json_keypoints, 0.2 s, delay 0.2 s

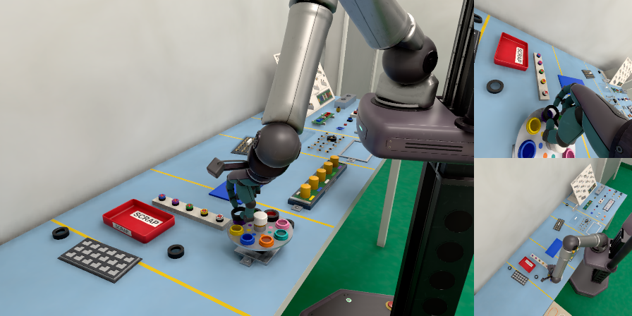R 407 265 74, 2 -3 -100, 56 -83 4, 17, tips 17 24 107, 18 68 108, 6 44 63, -10 42 56, -22 42 51. Base. Camera 278 955 517, 18 -90 -41, -98 -19 0
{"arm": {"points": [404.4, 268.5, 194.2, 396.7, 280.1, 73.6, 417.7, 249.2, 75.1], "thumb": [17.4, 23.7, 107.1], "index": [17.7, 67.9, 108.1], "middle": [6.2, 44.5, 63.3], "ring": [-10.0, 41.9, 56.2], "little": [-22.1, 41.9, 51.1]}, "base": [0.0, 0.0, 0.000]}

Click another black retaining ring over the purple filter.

{"arm": {"points": [400.7, 264.6, 192.2, 400.8, 273.9, 72.0, 413.3, 255.4, 72.7], "thumb": [18.4, 40.8, 100.1], "index": [20.7, 50.9, 99.1], "middle": [6.2, 44.6, 63.3], "ring": [-9.9, 42.9, 57.2], "little": [-21.4, 41.0, 51.7]}, "base": [-0.1, 0.0, 0.000]}
